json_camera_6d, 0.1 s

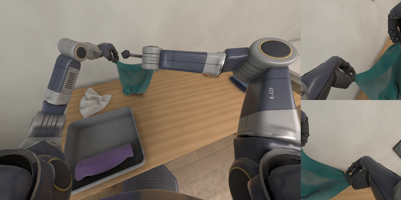R -2 -204 560, -4 22 97, 14 -96 22, 0, tips 17 40 123, 25 55 126, 3 53 125, -13 47 121, -28 49 109. L -203 -233 582, 15 25 96, -26 94 -21, 0, tips 15 -45 122, 24 -56 126, 4 -55 126, -13 -48 121, -28 -51 109. Base. Head 0 52. Camera 1427, 0 -62 -79
{"right": {"position": [-0.002, -0.204, 0.560], "rotation": [-0.989, -0.146, -0.006, 0.141, -0.965, 0.223], "gripper": 0.000, "thumb": [0.017, 0.040, 0.123], "index": [0.025, 0.055, 0.126], "middle": [0.003, 0.053, 0.125], "ring": [-0.013, 0.047, 0.121], "little": [-0.028, 0.049, 0.109]}, "left": {"position": [-0.203, -0.233, 0.582], "rotation": [0.954, 0.219, -0.206, -0.261, 0.943, -0.206], "gripper": 0.000, "thumb": [0.015, -0.045, 0.122], "index": [0.024, -0.056, 0.126], "middle": [0.004, -0.055, 0.126], "ring": [-0.013, -0.048, 0.121], "little": [-0.028, -0.051, 0.109]}, "base": [0.000, 0.000, 0.000], "head": [-0.002, 0.902]}

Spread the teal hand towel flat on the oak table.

{"right": {"position": [0.013, -0.228, 0.538], "rotation": [-0.992, -0.124, -0.026, 0.117, -0.974, 0.193], "gripper": 0.000, "thumb": [0.019, 0.066, 0.111], "index": [0.020, 0.038, 0.118], "middle": [0.004, 0.044, 0.121], "ring": [-0.013, 0.047, 0.121], "little": [-0.028, 0.049, 0.109]}, "left": {"position": [-0.191, -0.250, 0.555], "rotation": [0.971, 0.155, -0.180, -0.188, 0.964, -0.187], "gripper": 0.000, "thumb": [0.019, -0.066, 0.112], "index": [0.020, -0.039, 0.119], "middle": [0.005, -0.047, 0.121], "ring": [-0.013, -0.048, 0.121], "little": [-0.028, -0.051, 0.109]}, "base": [0.000, 0.000, 0.000], "head": [0.000, 0.902]}
